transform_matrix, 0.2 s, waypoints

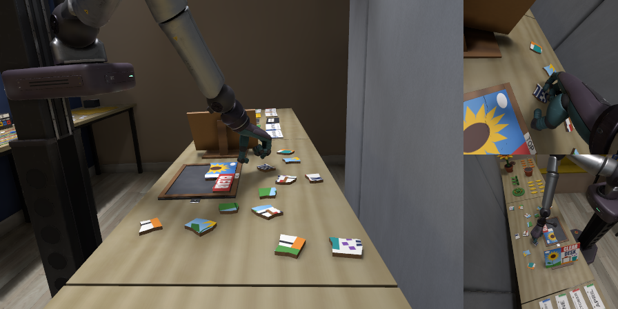R 526 46 29, -1 1 -100, 77 63 0, 29, tips 16 17 107, 16 77 108, 6 43 74, -10 40 66, -21 39 60. Base. Camera 580 -870 319, -13 95 -27, 99 11 -7
matrix: -0.635 0.773 -0.014 0.526 0.773 0.635 0.015 0.046 0.020 -0.001 -1.000 0.029; gripper: 0.029; thumb: 0.016 0.017 0.107; index: 0.016 0.077 0.108; middle: 0.006 0.043 0.074; ring: -0.010 0.040 0.066; little: -0.021 0.039 0.060
base: 0.000 0.000 0.000

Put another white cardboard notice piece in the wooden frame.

matrix: -0.445 0.896 0.001 0.554 0.896 0.445 0.001 0.060 0.001 0.001 -1.000 0.017; middle: 0.006 0.043 0.075; ring: -0.010 0.040 0.067
